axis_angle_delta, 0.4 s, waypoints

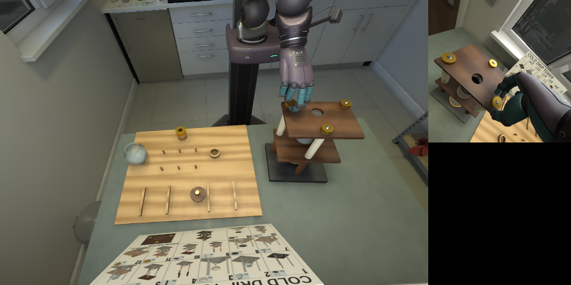R 564 24 284, -1 -1 -100, 100 10 -1, 32, tips 15 23 124, 24 70 125, 6 70 125, -10 40 64, -22 40 57. Base. Camera 957 -191 662, -58 -2 -82, 5 100 -5

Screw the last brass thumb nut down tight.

position: 0.0 -0.1 0.0; rotation: 0.01 -0.01 1.00 44.0; gripper: 3.2; thumb: 0.0 0.1 0.0; index: 0.0 0.0 0.0; middle: 0.0 0.0 0.0; ring: 0.0 0.0 0.2; little: 0.1 0.0 0.2
base: 0.0 0.0 0.0
